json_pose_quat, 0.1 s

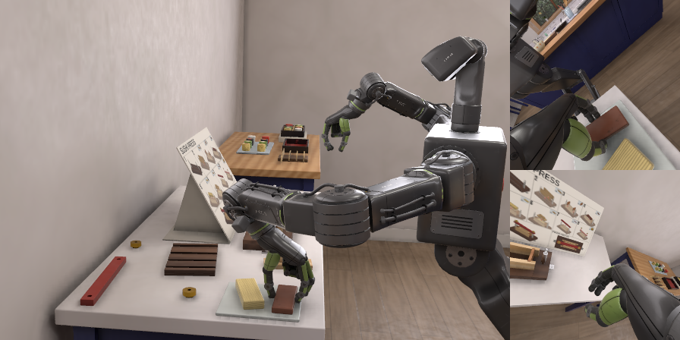R 400 -338 234, 1 3 -100, 97 -26 0, 22, tips 15 28 124, 24 65 126, 7 65 125, -10 40 66, -22 39 60. L 336 336 28, 1 1 -100, 98 19 1, 40, tips 15 -18 125, 24 -73 126, 6 -73 126, -10 -41 64, -21 -40 58. Base. Camera 3 1406 528, 35 -91 -21, -93 -36 2
{"right": {"position": [0.400, -0.338, 0.234], "rotation": [0.010, -0.792, -0.610, -0.012], "gripper": 0.022, "thumb": [0.015, 0.028, 0.124], "index": [0.024, 0.065, 0.126], "middle": [0.007, 0.065, 0.125], "ring": [-0.010, 0.040, 0.066], "little": [-0.022, 0.039, 0.060]}, "left": {"position": [0.336, 0.336, 0.028], "rotation": [0.000, 0.635, 0.773, 0.008], "gripper": 0.040, "thumb": [0.015, -0.018, 0.125], "index": [0.024, -0.073, 0.126], "middle": [0.006, -0.073, 0.126], "ring": [-0.010, -0.041, 0.064], "little": [-0.021, -0.040, 0.058]}, "base": [0.000, 0.000, 0.000]}

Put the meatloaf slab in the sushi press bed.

{"right": {"rotation": [0.010, -0.792, -0.610, -0.013], "middle": [0.007, 0.066, 0.125], "little": [-0.021, 0.039, 0.060]}, "left": {"gripper": 0.025, "thumb": [0.016, -0.025, 0.124], "index": [0.023, -0.068, 0.125], "middle": [0.006, -0.070, 0.125], "ring": [-0.010, -0.041, 0.061], "little": [-0.020, -0.041, 0.055]}}
